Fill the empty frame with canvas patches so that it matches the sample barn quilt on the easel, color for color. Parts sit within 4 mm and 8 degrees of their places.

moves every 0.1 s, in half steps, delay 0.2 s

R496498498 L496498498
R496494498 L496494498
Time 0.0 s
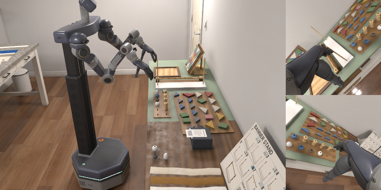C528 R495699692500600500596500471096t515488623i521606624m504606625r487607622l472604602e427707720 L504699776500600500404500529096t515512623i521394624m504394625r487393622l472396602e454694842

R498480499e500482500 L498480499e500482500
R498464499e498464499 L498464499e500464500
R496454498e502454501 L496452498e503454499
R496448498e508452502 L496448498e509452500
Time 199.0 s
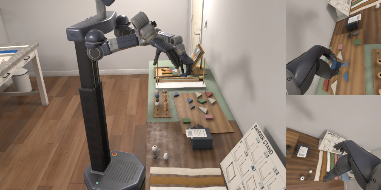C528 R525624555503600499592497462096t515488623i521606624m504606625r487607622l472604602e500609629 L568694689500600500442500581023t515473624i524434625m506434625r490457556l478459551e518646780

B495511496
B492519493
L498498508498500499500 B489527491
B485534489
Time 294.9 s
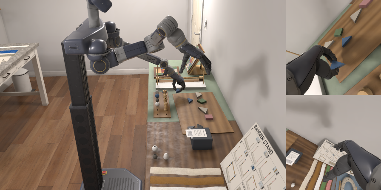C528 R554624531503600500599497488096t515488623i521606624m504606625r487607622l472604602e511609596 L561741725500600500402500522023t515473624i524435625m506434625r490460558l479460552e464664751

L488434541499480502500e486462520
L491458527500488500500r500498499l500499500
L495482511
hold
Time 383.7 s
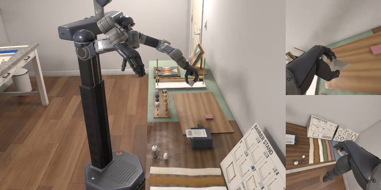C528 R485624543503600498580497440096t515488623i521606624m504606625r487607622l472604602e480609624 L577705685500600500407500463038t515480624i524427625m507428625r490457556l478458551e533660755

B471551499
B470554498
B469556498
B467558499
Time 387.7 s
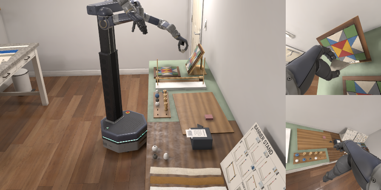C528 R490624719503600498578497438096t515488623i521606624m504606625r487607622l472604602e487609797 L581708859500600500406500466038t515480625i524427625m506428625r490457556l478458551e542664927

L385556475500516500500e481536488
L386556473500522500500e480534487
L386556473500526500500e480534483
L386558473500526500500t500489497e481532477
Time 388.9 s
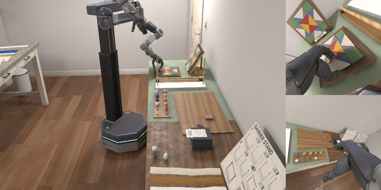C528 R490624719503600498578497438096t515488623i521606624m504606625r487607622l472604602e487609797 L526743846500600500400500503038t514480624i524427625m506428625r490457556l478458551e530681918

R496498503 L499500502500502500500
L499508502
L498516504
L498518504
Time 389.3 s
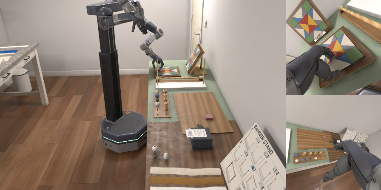C528 R490624719503600498578497438096t515488623i521606624m504606625r487607622l472604602e487609797 L526744846500600500400500503038t514480624i524427625m506428625r490457556l478458551e530681918

L501516503
L506510501
L509504500501500498500
L502502501500500487500
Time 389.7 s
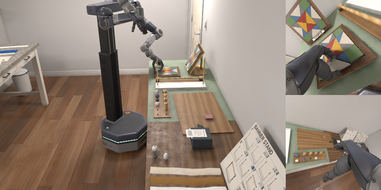C528 R490624720503600498578497438096t515488623i521606624m504606625r487607622l472604602e487609797 L527747847500600500400500504038t514480624i524427625m506428625r490457556l478458551e529682919

L492504503499500475500
L490504502498500481500
L496502500499500493500
L499500502
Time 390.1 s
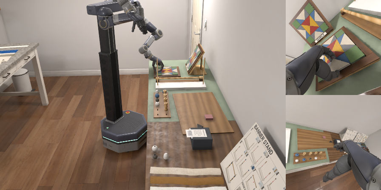C528 R490624720503600498578497438096t515488623i521606624m504606625r487607622l472604602e487609797 L527748847511599500401511504038t514480624i524427625m506428625r490457556l478458551e528683917

hold
hold
hold
hold
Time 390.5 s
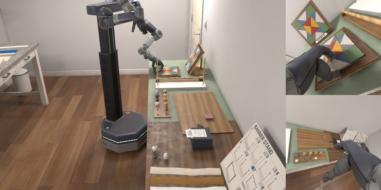C528 R490624720503600498578497438096t515488623i521606624m504606625r487607622l472604602e487609797 L527748847513599500401513503038t514480624i524427625m506428625r490457556l478458551e528684916

L499500502
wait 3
Lt501495500i500503500m500502500
Lt501500500i500501500m500501500
Lt500501500i500498500m500499500
Lt500502500i500497500m500497500
hold
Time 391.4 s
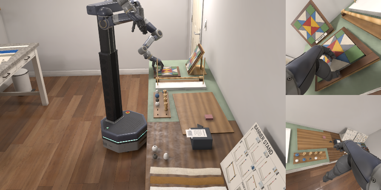C528 R490624719503600498578497438096t515488623i521606624m504606625r487607622l472604602e487609797 L527749847513599500401513503040t515482624i524426625m506428625r490457556l478458551e528684916

hold
Lm500498500r500502502l500501502
hold
Lr500501502
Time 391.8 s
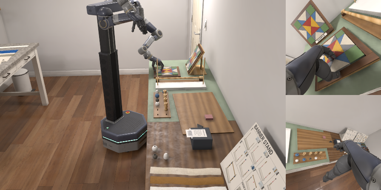C528 R490624719503600498578497438096t515488623i521606624m504606625r487607622l472604602e487609797 L527749847513599500401513503044t515483624i524424625m506425625r490457556l478458551e528684916

Lr500500501l501500501
Lr500500501
L499488502t500508500i500492500m500492500r500500502l500500502
L499470502t500517500i500483500m500483500r500501504l500500503e513490497
L496446507501500503500t500521500i500479500m500479500r500501505e520482506
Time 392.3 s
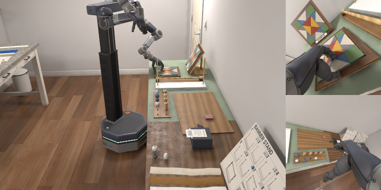C528 R490624719503600498578497438096t515488623i521606624m504606625r487607622l472604602e487609797 L527748847513599500401513503045t515483624i524423625m506423625r490458559l478459553e528684916

L493422519501500512500r500501505e519478523
L485414542501500516500t500508500r500501503l500500502e519474546
L473418574501500516500r500500502e515470568
L465424594501500512500e509466579
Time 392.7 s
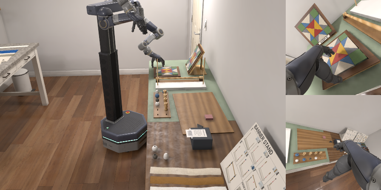C528 R490624719503600498578497438096t515488623i521606624m504606625r487607622l472604602e487609797 L526734850507600500400507504088t515505624i524402625m506402626r490460564l478459556e532679921

L461430603e506462577
L462440593l500501501e504464563
L469452574e502470548
L480470548502500501500e502478530
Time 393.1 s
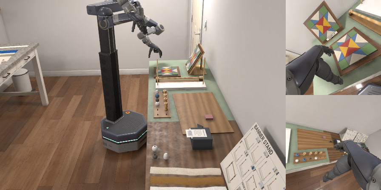C528 R490624720503600498578497438096t515488623i521606624m504606625r487607622l472604602e487609797 L519718870501600499400501504090t515506624i524401625m506401626r490460566l478459558e534671937

L490488520l501500501
hold
Ll501501501
hold
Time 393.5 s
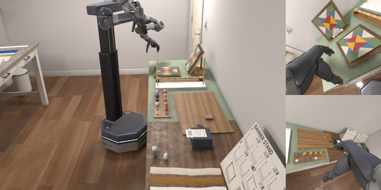C528 R490624720503600498578497438096t515488623i521606624m504606625r487607622l472604602e487610797 L515713878500600500400500504090t515506624i524401625m506401626r490460566l478460559e534668941

hold
hold
hold
L497500501
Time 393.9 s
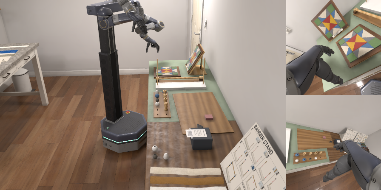C528 R490624720503600498578497438096t515488623i521606624m504606625r487607622l472604602e487610797 L515713878500600500400500504090t515506624i524401625m506401626r490460566l479461560e534668941

hold
hold
hold
hold
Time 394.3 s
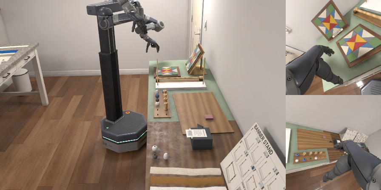C528 R490624720503600498578497438096t515488623i521606624m504606625r487607622l472604602e487610797 L515713878500600500400500504090t515506624i524401625m506401626r490460566l479461560e534668941

hold
hold
hold
hold
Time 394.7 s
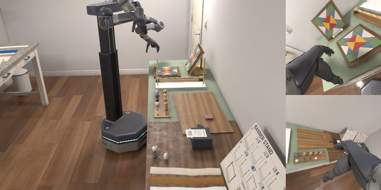C528 R490624720503600498578497438096t515488623i521606624m504606625r487607622l472604602e487610797 L515713878500600500400500504090t515506624i524401625m506401626r490460566l479461560e534668941

done
